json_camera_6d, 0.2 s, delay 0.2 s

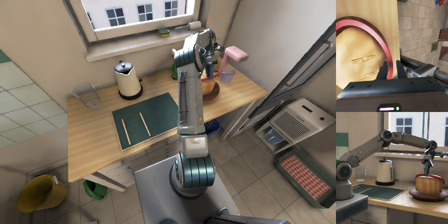R 266 -223 804, 24 89 40, 36 30 -88, 24. Base. Head -22 53. Camera 695, 0 -60 -80
{"arm": {"position": [0.266, -0.223, 0.804], "rotation": [0.901, -0.354, 0.250, 0.363, 0.301, -0.882], "gripper": 0.024}, "base": [0.000, 0.000, 0.000], "head": [-0.384, 0.924]}

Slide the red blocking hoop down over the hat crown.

{"arm": {"position": [0.265, -0.229, 0.796], "rotation": [0.903, -0.351, 0.247, 0.422, 0.618, -0.664], "gripper": 0.025}, "base": [0.000, 0.000, 0.000], "head": [-0.385, 0.925]}
